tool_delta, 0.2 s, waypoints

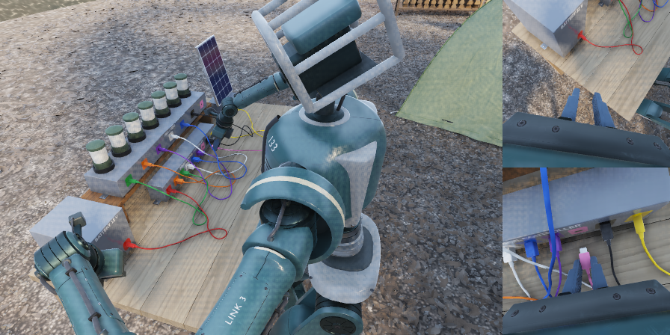R -185 766 1164, -36 93 11, 31 0 95, 17. L -328 590 419, -7 88 46, 99 1 13, 25. Base. Camera 813, -3 61 79, 100 5 0

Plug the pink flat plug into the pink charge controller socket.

R506499506500500500483 L500500500 B500500500
